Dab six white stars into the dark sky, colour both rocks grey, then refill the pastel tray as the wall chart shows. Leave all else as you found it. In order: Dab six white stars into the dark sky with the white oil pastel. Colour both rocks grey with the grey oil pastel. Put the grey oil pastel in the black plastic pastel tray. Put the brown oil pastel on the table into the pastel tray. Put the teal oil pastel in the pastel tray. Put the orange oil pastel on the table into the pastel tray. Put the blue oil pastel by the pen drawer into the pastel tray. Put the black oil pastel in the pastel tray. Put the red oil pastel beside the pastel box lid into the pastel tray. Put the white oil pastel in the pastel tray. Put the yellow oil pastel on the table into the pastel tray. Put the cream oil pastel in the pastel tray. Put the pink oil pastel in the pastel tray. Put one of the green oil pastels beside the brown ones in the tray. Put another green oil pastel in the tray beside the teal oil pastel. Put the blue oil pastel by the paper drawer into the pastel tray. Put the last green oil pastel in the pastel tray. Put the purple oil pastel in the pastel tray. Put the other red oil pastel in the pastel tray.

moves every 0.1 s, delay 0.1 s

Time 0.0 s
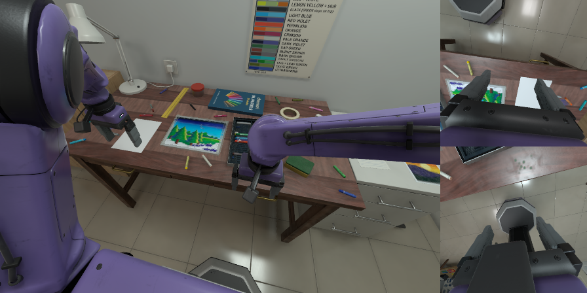C549 R523610304500600500597500476094e577514256 L420602344500600500403500524094e460511280 E514549

hold
R500497500 L500497500
R500491500e500491500 L500491500e500491500
R500482500e500482500 L500482500e500482500
R500472500e500474499 L500472500e500474499
R500467500e501471498 L500467499e500471498
R500467500e501471498 L500467499e500471498
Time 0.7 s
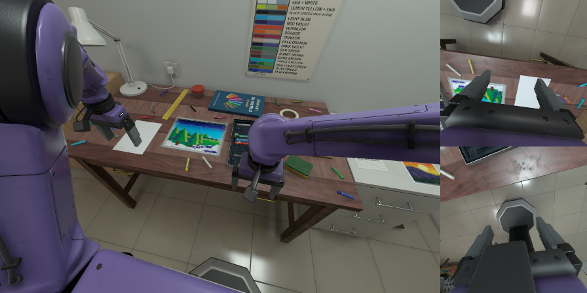C549 R523610304500600500597500476094e578514256 L420601344500600500403500524094e460511280 E514549

R500469500e501471499 L500469500e500471499
R500472499e500471500 L500471500e500471500
R500472500e500471500 L500472500e500471500
R500474500e499472501 L500475500e500472501
R500481500e499476503 L500481500e500476503
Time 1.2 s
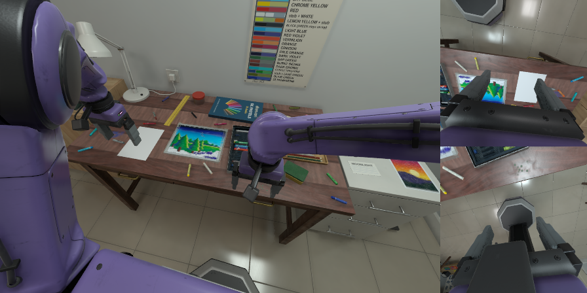C549 R523609304500600500597500476094e578513256 L420600344500600500403500524094e460511279 E514549

hold
hold
R500499500
hold
hold
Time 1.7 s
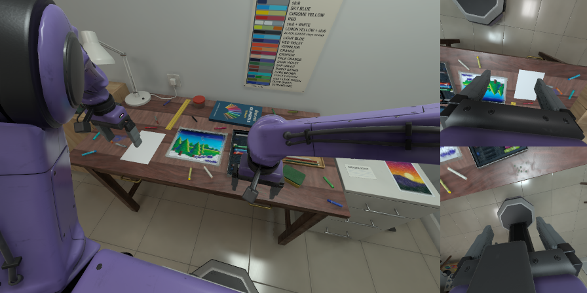C549 R523611304500600500597500476094e577514256 L420602344500600500403500524094e460511280 E514549

hold
E500499
E500486
E500466
E500450
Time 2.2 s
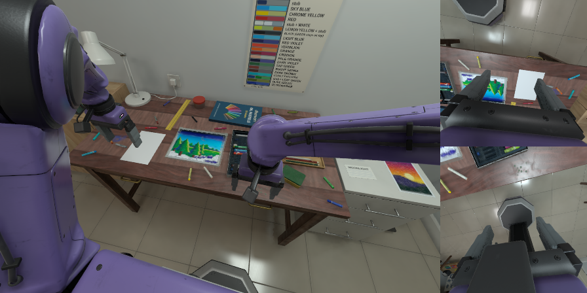C549 R522611304500600500597500476094e577514256 L420602344500600500403500524094e460511280 E514549

E500452
hold
hold
hold
hold
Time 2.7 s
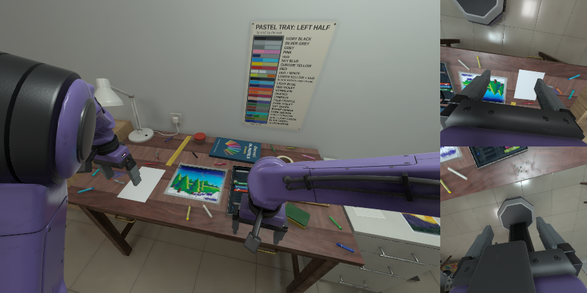C538 R522614302500600500597500476094e577518254 L419606342500600500403500524094e460515278 E514537

hold
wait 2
B501500505
B504500518
B508500537
L498501500 B511501554
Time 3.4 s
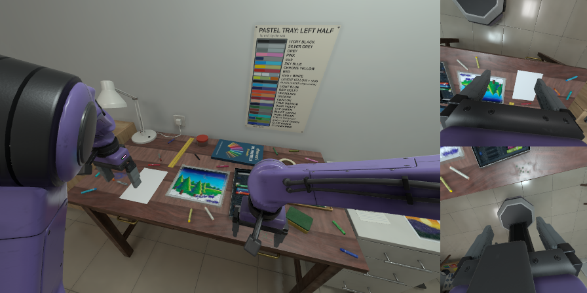C537 R522615302500600500597500476094e577518253 L419606342500600500403500524094e460515278 E514537

R498500502 B513501563
R498500501 B513501563
L499499499 B512501554
B508500539
B505500519
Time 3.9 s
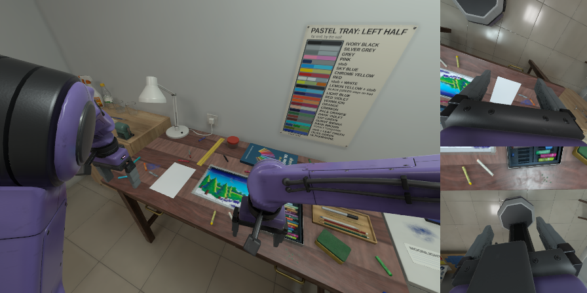C537 R522615302500600500597500476094e578518254 L419606342500600500403500524094e460515277 E514537

L502499499 B506500504
R502500499 L502499500 B516500499
B529500499
B542500500
R501502505 B552500500
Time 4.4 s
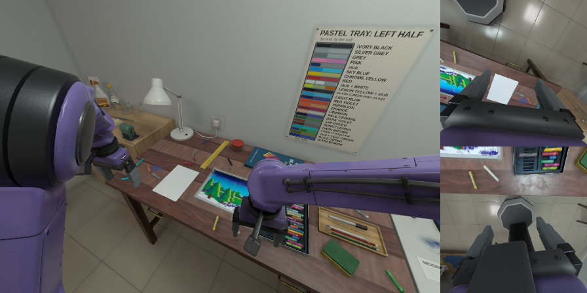C537 R523614303500600501597500476094e577518254 L419606343500600501403500524094e460515277 E514537

B560500500
B566500500
B569500500
B569500500
B566500500
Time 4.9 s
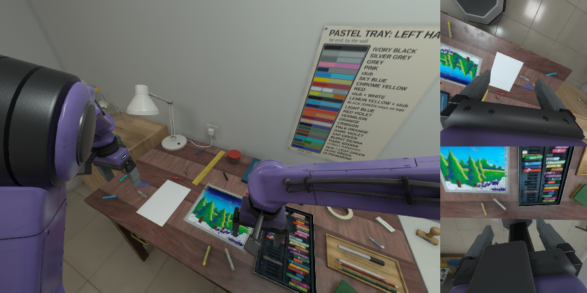C537 R522615302500600500597500476094e577518251 L419606342500600500403500524094e459515275 E514537

B561500500
L500499498 B553500500
B543500500
B531500500
B518500500
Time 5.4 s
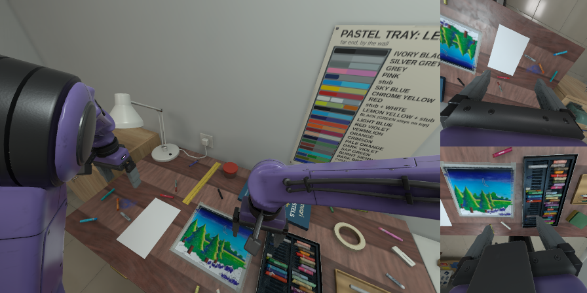C537 R522615302500600500597500476094e577518252 L419606342500600500403500524094e459515275 E514537

hold
hold
hold
hold
hold
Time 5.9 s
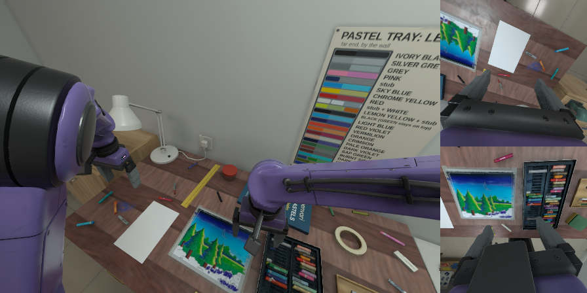C537 R523614302500600500597500476094e578518255 L419606342500600500403500524094e460515279 E514537

E498501
E483513
E455535
E422560
E399578
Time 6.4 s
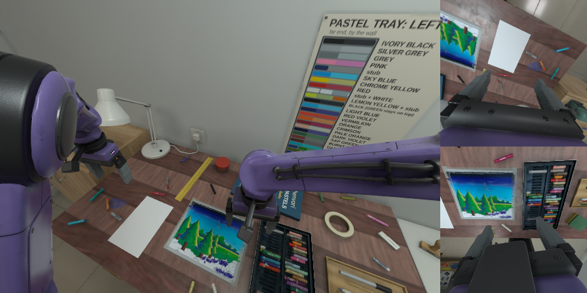C541 R516613305500600500599500484094e575517262 L410605335500600500401500516094e456514275 E509541

E396580
E415566
hold
hold
hold
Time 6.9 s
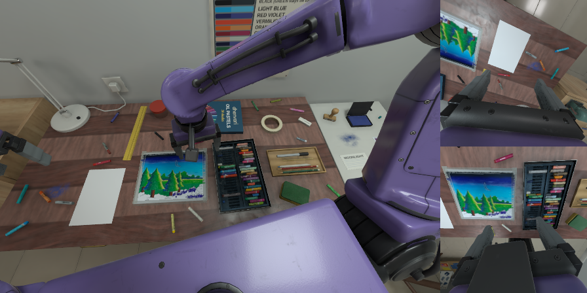C560 R483607309500600500596500527094e554510295 L374598292500600500404500473094e441508257 E484560

hold
hold
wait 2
R510503505500506500468
R523508511500514500500
R543514520500526500500
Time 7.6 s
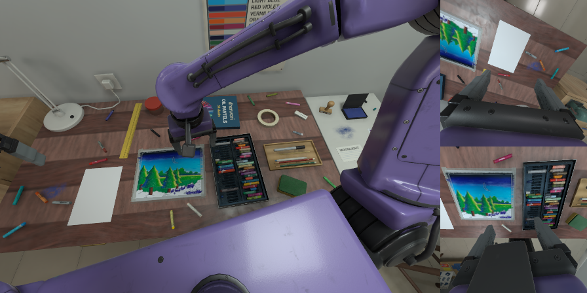C561 R483607310500600500596500526071e554510296 L373598290500600500404500471094e441507256 E483561

R559520527500536500500e531495491
R570523532500543500500e534496490
R575525535500546500500e533497490
R577526536500547500500e529498490
R577527536500548500500e524500491
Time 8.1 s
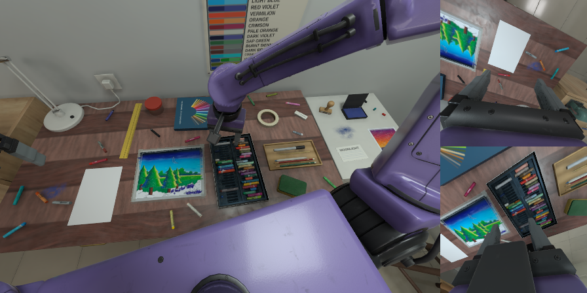C561 R506615321499600500597500476062e565509293 L373598290500600500404500471094e440507256 E483561

R578527536500548499500e519501494
R578526537500548499500e515503498
R579526537500548499500e513505503
R579526537501548499500e512507507
R579526537501548499500e511510512
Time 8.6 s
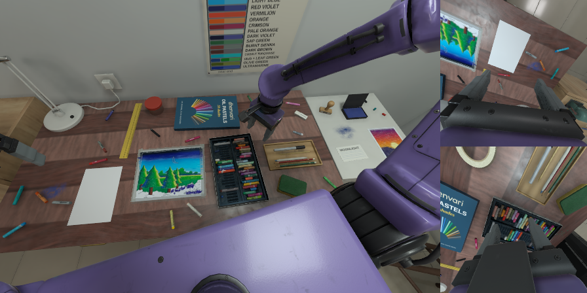C561 R536626335499600499563500422062e573509291 L373598290500600500404500471094e440507256 E483561

R579526537501548498500e511514516
R579527537500548498500e512518520
R578526537500548499500e514521522
R573525534500545499500e514523522
R565522531501540499500e513522520
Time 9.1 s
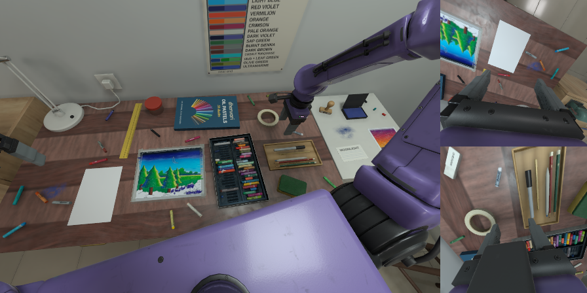C561 R567636349499600499502499400062e579515297 L373598290500600500404500471094e440507256 E483561

R551517524501531499500e510519516
R537512517501522499500e507514511
R521506510e504508506
R510502505500506499500e501504503
hold
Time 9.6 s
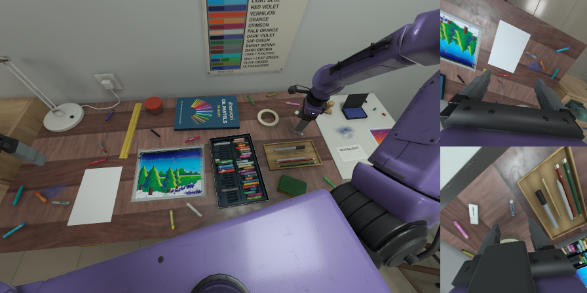C561 R583642357499600500467499405062e584523303 L373598290500600500404500471094e440507256 E483561

R501500501
hold
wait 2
R502508499501502500465
R504518497501504500500
R507530495500506500500
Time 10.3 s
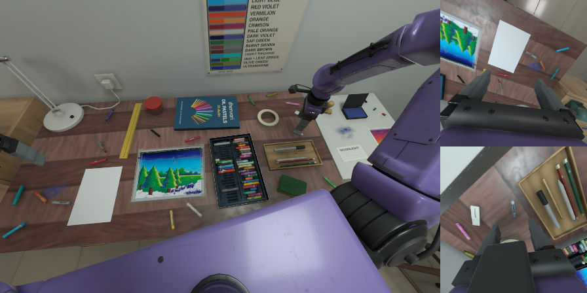C561 R584642358500600500465500406062e584523304 L373598290500600500404500471094e440507256 E483561

R508537495500507500500
R507534497
R504527498
R502516499
R500507499501501500500
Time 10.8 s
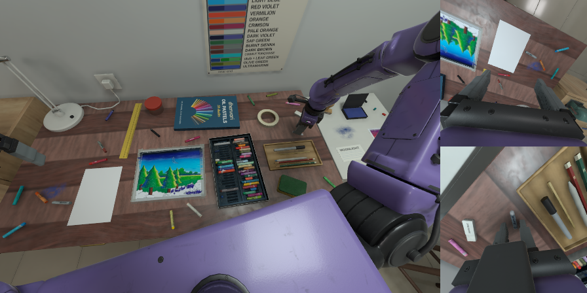C561 R587654356500600500459500409027e584530309 L373598290500600500404500471094e440507256 E483561

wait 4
R500500500
hold
hold
R500501500
R500504500
R500506500
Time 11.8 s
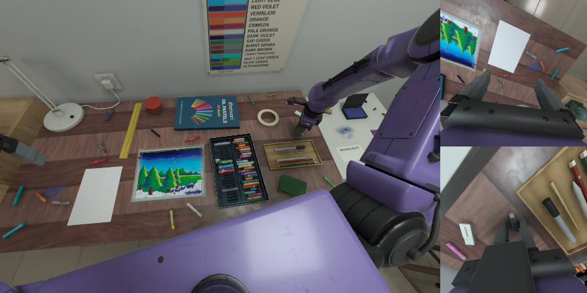C561 R587657356500600501458500409027e584531310 L373598290500600500404500471094e440507256 E483561

R500507500
R500507500
R500507500
R500508500
R500508500
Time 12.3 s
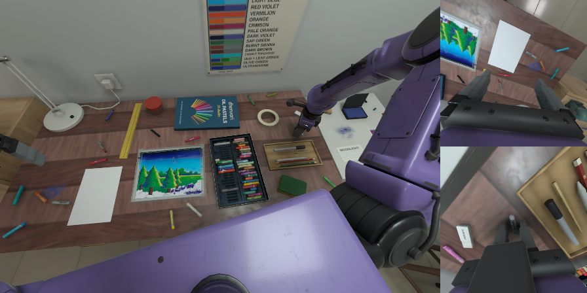C561 R587659356500600501458500409027e584533312 L373598290500600500404500471094e440507256 E483561

R500500500
hold
hold
hold
hold
